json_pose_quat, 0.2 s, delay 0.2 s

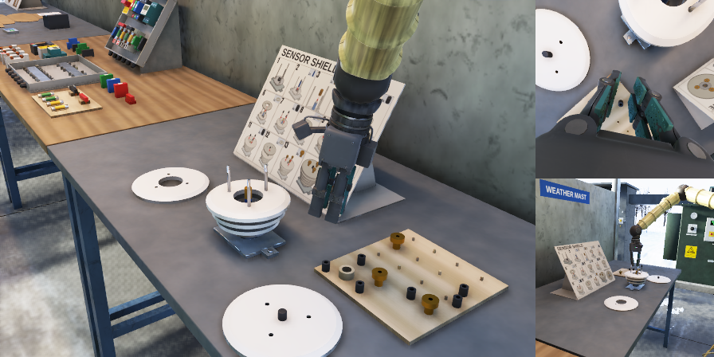R 617 -501 118, -3 18 -98, 99 12 -1, 24. Camera -137 -812 555, 78 44 -43, 49 -87 0
{"arm": {"position": [0.617, -0.501, 0.118], "rotation": [0.070, -0.662, -0.745, -0.055], "gripper": 0.024}}

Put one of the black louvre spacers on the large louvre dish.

{"arm": {"position": [0.634, -0.559, 0.067], "rotation": [0.004, -0.738, -0.674, -0.004]}}
